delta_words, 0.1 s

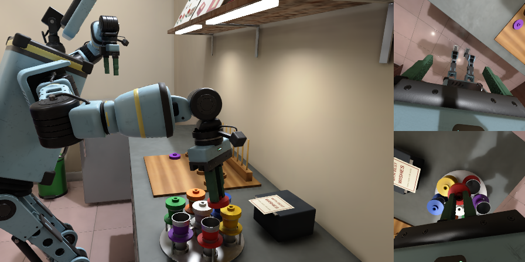R 50 312 620, 17 98 -10, -54 0 -84, 16. L -391 92 1392, 0 100 0, 57 0 -82, 110. Base. Camera 456, 0 26 97, 100 -1 0

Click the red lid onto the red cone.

R left 4 down 3 near 4 close 16 L right 0 B500500500
